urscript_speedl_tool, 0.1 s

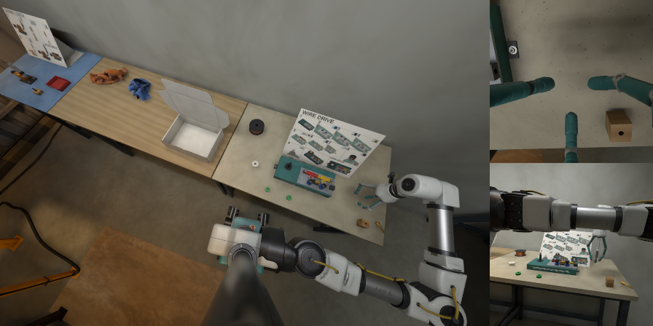R 586 844 135, -2 100 3, 58 3 -82, 44, tips 0 -28 199, 25 14 200, -25 14 199. Base. Camera 955, -1 93 36, 100 1 0

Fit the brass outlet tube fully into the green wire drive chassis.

speedl(in_tool([0.005, 0.215, -0.003, 0.03, 0.00, -0.65]), a=5)
rq_move(183)
set_thumb([0.000, 0.000, 0.000])
set_index([0.000, 0.000, 0.000])
set_middle([0.000, 0.000, 0.000])
set_base([0.000, 0.000, 0.00])
